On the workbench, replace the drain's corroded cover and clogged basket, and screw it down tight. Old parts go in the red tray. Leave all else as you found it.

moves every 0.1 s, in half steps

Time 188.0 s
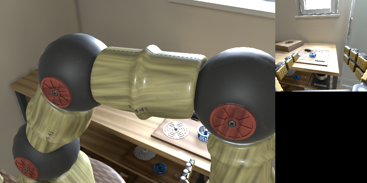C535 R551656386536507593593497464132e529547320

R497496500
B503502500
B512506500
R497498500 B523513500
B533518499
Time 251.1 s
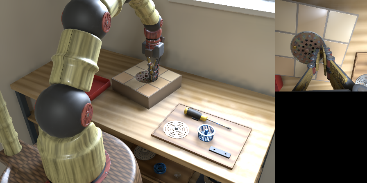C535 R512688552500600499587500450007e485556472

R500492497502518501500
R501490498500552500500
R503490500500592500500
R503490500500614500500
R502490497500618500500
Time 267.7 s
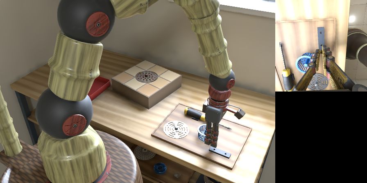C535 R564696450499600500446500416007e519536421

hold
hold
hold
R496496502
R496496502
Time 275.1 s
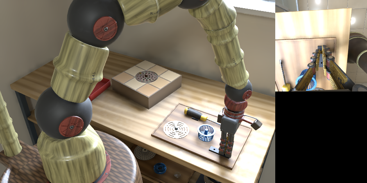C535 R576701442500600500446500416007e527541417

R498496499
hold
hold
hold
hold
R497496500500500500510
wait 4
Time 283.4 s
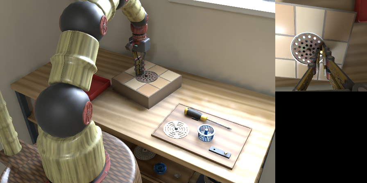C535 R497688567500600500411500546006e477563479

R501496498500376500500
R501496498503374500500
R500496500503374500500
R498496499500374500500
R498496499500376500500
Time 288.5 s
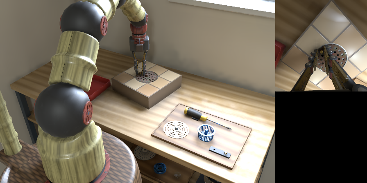C535 R497687567500600500600500503017e477562479

hold
R500496497
R502496497502498501491
R502496497502496501500
R501498498500492500500
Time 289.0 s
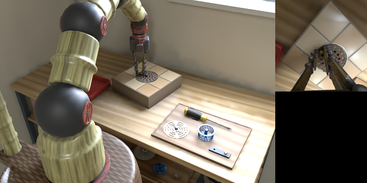C535 R497687567499600500600501504017e477562479

R500498497500490500500
R500498497501482498500
R501496496501444498500
R501496496500402500497
R501496496500380500500
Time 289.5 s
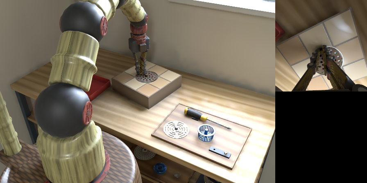C535 R497688567500600500591500541008e477563479

R501496496500376500500
R501496496500374500500
R502496497500374500500
R502496497502374501500
R502496497502374501500
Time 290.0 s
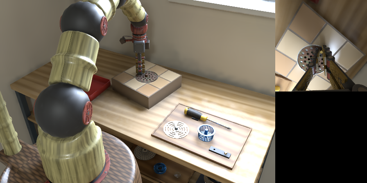C535 R497688567500600500504500600008e477562479

R501496498501374498500
R501496498501374498500
R501496498501374498500
R501496498500374500500
R501496498500374500500
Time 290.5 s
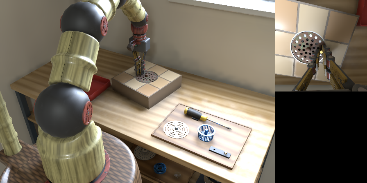C535 R497688567500600500407500538008e477562479

R501496498501374498500
R501496498501374498500
R501496498501374498500
R500496500500374500500
R500496500500374500500
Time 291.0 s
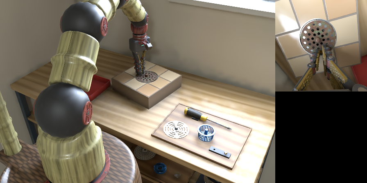C535 R497688567500600499418500443008e477563479

R498496499501374498500
R498496499503374500500
R500496497503374500500
R500496497500374500500
R500496497501372498500
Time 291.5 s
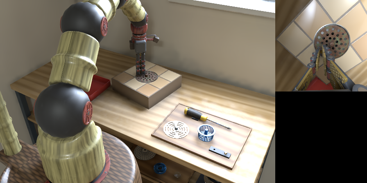C535 R497688567500600500515500401008e477563479

R500496497501374498500
R500496497501374498500
R500496497500382500500
R500496497500422500500
hold
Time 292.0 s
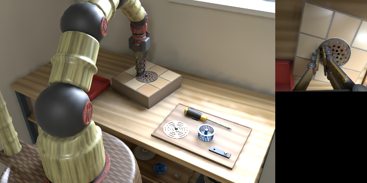C535 R497688567500600499592500460007e477563479

hold
Re501524498
hold
hold
R501494498502504501509
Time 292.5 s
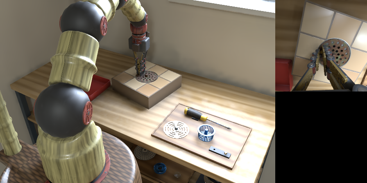C535 R497688567500600499592500460007e477563479

R500494497502508501500
R500492497502510501500
R500492497500518500500
R501490498500556500500
R502490497500598500500
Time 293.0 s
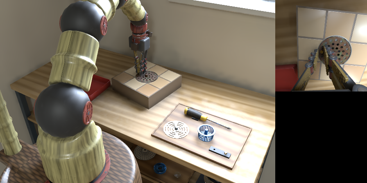C535 R497687568500600500577500436017e477563479

R501490496500622500500
R501490496500626500500
R501492496500626500500
R502496497500626500500
R502496497500628500500
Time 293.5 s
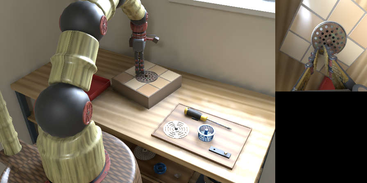C535 R497686567500600500488500401017e477562478

R502496497500628500500
R501496496502626501500
R501496496502626501500
R501496496499626502500
R501496496499626502500
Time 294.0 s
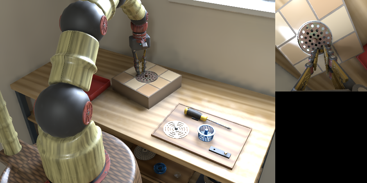C535 R497686567500600500402500478017e477562478

R501496496500626500500
R501496496500628500500
R498494496502628501500
R499496494502626501500
R500496497500626500500
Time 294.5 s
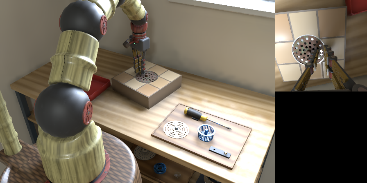C535 R497686567500600500438500578017e477561478

R500496497499626502500
R498496496499626502500
R500496497500626500500
R500498497500628500500
R500500497502628501500
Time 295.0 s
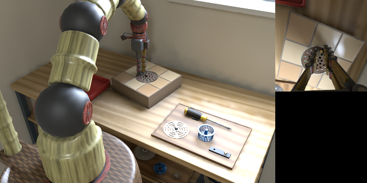C535 R497686567500600499533501594017e477562479

R500500497502626501500
R500500497500626500500
R500502497500626500500
R500502497500618500500
R500498497500578500500
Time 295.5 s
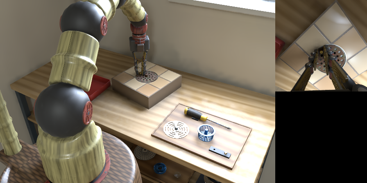C535 R497687567500600500600500506017e477562479

R500496497
hold
hold
R500496497500496500491
R501496498500492500500
R501496498502490501500
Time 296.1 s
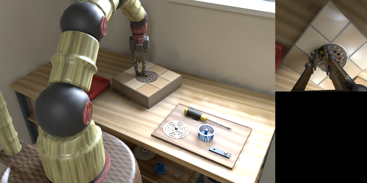C535 R496688567500600499600500502017e477563479

R501496496502482501500
R501498496500444500500
R501496496501402498500
R501496496501380498500
R501496496500374500500
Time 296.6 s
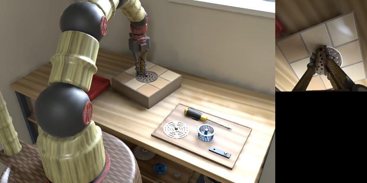C535 R497688567500600500582500558008e477562479

R502496497500374500500
R502496497500374500500
R502496497503374500500
R502496497500372500500
R501496498500372500500
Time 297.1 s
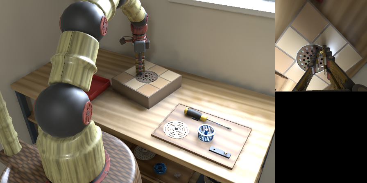C535 R497688567500600500484500599008e477562479

R501496498500374500500
R501496498503374500500
R501496498501374498500
R501496498501374498500
R501496498500374500500
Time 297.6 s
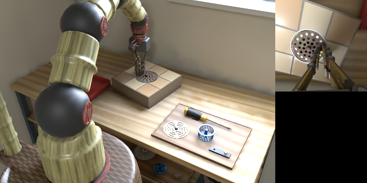C535 R497688567500600500404500529008e477563479

R501496498500372500500
R501496498501372498500
R501496498501374498500
R501496498501374498500
R500496500500374500500
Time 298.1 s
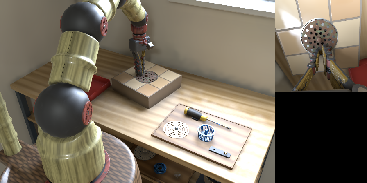C535 R497688567500600500424500435008e477563479

R500496500500374500500
R500496497503374500500
R500496497503372500500
R500496497501372498500
R500496497501374498500
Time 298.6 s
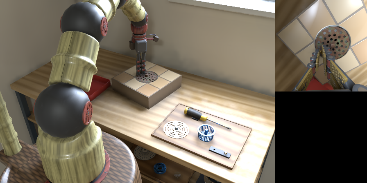C535 R497688567500600500526500403008e477563479

R500496497501374498500
R500496497500382500500
R500496497500422500500
R501496498502468501500
hold
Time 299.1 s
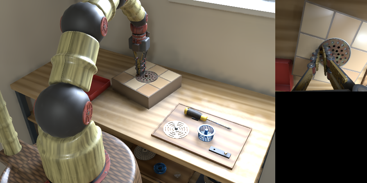C535 R497687567500600499592500460008e477563479

hold
R501496498501506498509
R501494498501510498500
R500492497500510500500
R501492498502518501500
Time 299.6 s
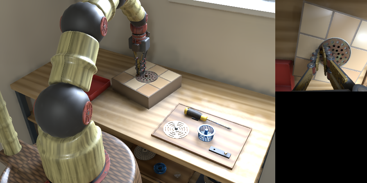C535 R497687567500600499590500457008e477563479

R501490498502554501500
R501490496500592500500
R501490496500614500500
R500490497500618500500
R501492496500618500500
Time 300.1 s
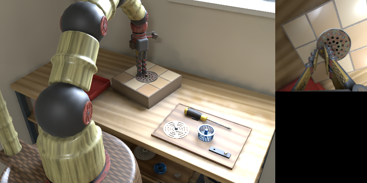C535 R497686568500600500536500407017e477561479

R502494497500618500500
R502496497500618500500
R501496496500618500500
R501496496500618500500
R501496496500618500500
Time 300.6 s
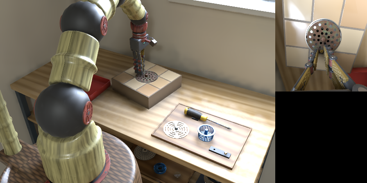C535 R497686567500600500438500422017e477561479

R501496496500618503500
R501496496500618503500
R501494496500618500500
R501496496500618500500
R500496497500618500500
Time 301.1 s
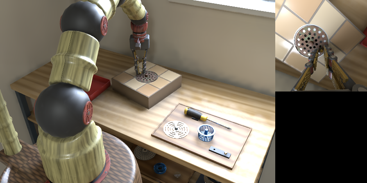C535 R497686567500600500401500515017e477561479

R501496496500618500500
R499496494500618500500
R499496494502618501500
R498494496502618501500
R500494497499618502500
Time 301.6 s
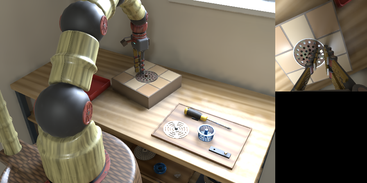C535 R497686567500600500453500588017e477560478

R500496497499618502500
R500498497500618500500
R500498497500618500500
R498498496502618501500
R500500497502618501500
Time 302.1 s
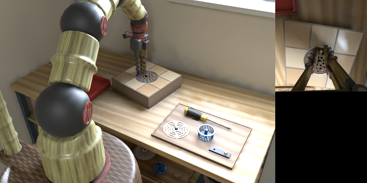C535 R497686567500600500561501579017e477561479

R500500497500618500500
R500502497500618500500
R498502499500612500500
R500500497500572500500
R501496498500530500500
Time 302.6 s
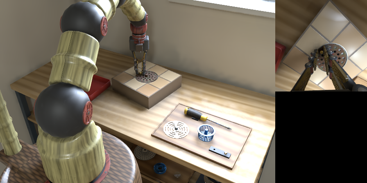C535 R496687567500600500600500498017e477562479

hold
R501496496
R501498496500498500491
R501498496500494500500
R500496497500492500500
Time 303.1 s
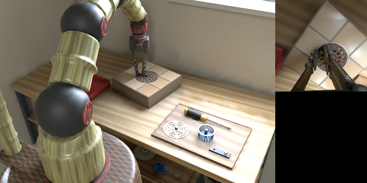C535 R497687567500600500600500497017e477562479

R500496497500490500500
R500496497500484500500
R501496496502448501500
R501496496502408501497
R501496496501386498500
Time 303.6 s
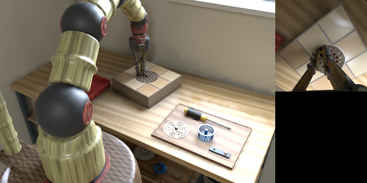C535 R497687567499600500594501533008e477562479

R502496497501382498500
R502496497500382500500
R502496497500382500500
R502496497500382500500
R502496497501382498500
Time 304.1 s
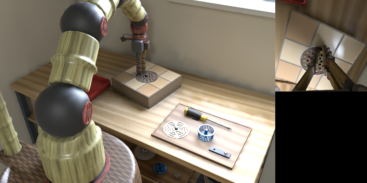C535 R497687567500600500519501598008e477562479

R502496497501382498500
R502496497500382500500
R502496497500382500500
R501496498500382500500
R501496498501382498500
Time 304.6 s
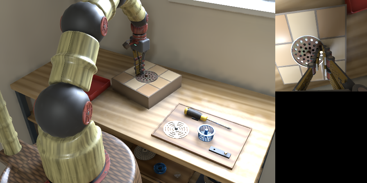C535 R497687567500600500432500573008e478562479

R501496498501382498500
R501496498501380498500
R501496498500380500500
R501496498500382500500
R501496498500382500500
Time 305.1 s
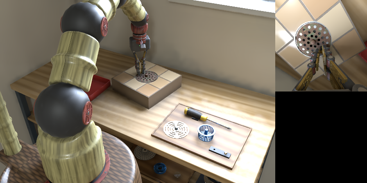C535 R497687567500600499403499478008e478562479

R501496498501382498500
R501496498501382498500
R501496498503382500500
R501496498503382500500
R500496497501382498500
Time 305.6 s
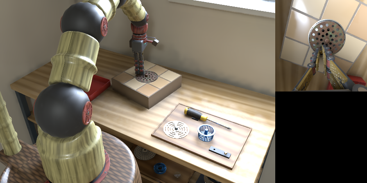C535 R497687567499600500470500405008e478562479

R500496497501382498500
R500496497501382498500
R500496497501382498500
R500496497501380498500
R500496497500388500500
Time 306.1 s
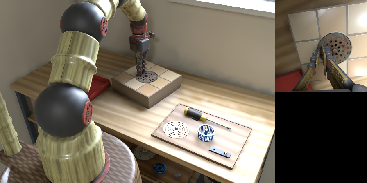C535 R497687567500600500575500434008e477562479

R500496497500428500500
hold
Re500526497
R501496496502500501500
hold
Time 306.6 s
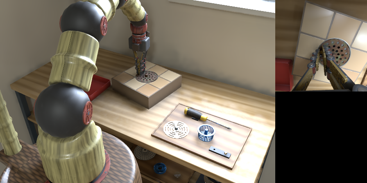C535 R497687567500600500592500460008e477563479

hold
hold
hold
R500480497
R501464496501500498500
R507446488502504497500
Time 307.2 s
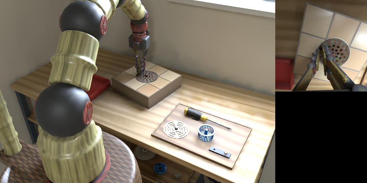C535 R497684567500600500592500460008e477560478

R515444469505510494500
R536456442509518484500
R551472414514524478500
R564488393517534470500
R571492383522540467500
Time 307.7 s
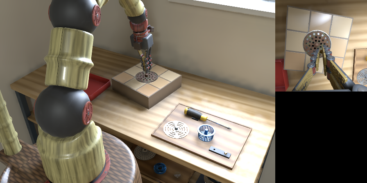C535 R506676551516598509583492445008e476542464

R572498379523546465500
R571498381523548469500
R571498381518552479500
R572498379516554489500
R573498377514556495500
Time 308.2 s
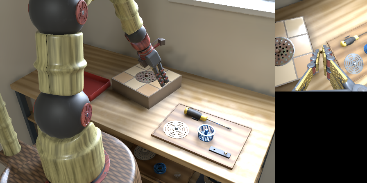C535 R524676521541590513550490414008e475533446

R573498377513556500500
R571496376513556502500
R571496376513556502500
R571498376512556507500
R571500376510556513500
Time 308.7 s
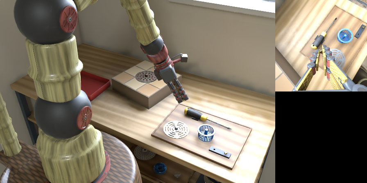C535 R541676490542590504504503400008e482530431

R570500378509552522500
R570502378509550532500
R569516379509546539500
R564532386506542542500
R551554408505536536500
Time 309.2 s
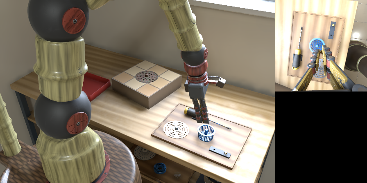C535 R556678463520598499465506407008e503524422

R535568436504528528500
R516568462504518518500
R505558484501512508500
R496534495500506503500
R496512499
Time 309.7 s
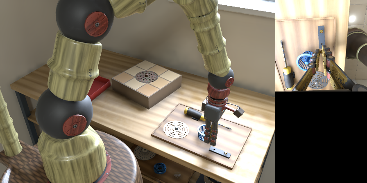C535 R563695451499600500446500416008e518535421

hold
R498496499
hold
hold
hold
R496498502
